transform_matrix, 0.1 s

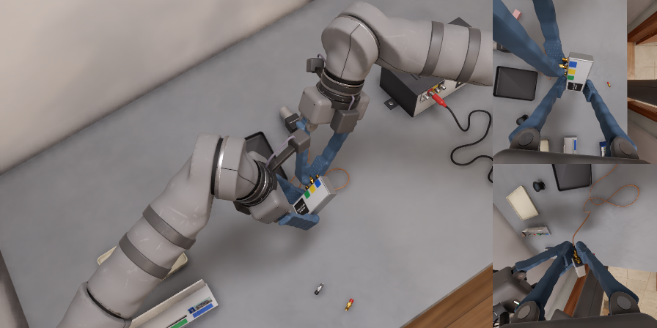R 531 -17 176, -21 44 -87, 0 -89 -45, 7. L 489 19 151, 1 -43 -90, -100 0 -1, 37. Camera 113 148 967, 52 -8 -85, -37 -92 -14
right matrix: 0.977 -0.002 -0.215 0.531 0.095 -0.894 0.438 -0.017 -0.193 -0.448 -0.873 0.176; gripper: 0.007
left matrix: -0.003 -1.000 0.007 0.489 -0.903 0.000 -0.430 0.019 0.430 -0.007 -0.903 0.151; gripper: 0.037

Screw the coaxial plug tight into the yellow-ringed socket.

right matrix: 0.979 -0.007 -0.206 0.531 0.062 -0.942 0.328 -0.016 -0.196 -0.334 -0.922 0.175; gripper: 0.018
left matrix: -0.004 -1.000 0.008 0.490 -0.944 0.002 -0.330 0.021 0.330 -0.009 -0.944 0.156; gripper: 0.020
